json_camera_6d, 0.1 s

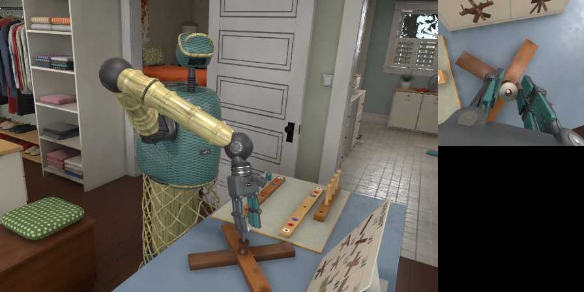R 86 231 1032, 12 99 2, -86 11 -50, 36. Base. Camera 669, 5 -95 -31
{"arm": {"position": [0.086, 0.231, 1.032], "rotation": [0.495, -0.038, -0.868, -0.861, 0.114, -0.496], "gripper": 0.036}, "base": [0.000, 0.000, 0.000]}

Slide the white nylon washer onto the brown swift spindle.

{"arm": {"position": [0.086, 0.236, 1.035], "rotation": [0.495, -0.038, -0.868, -0.861, 0.114, -0.496], "gripper": 0.000}, "base": [0.000, 0.000, 0.000]}
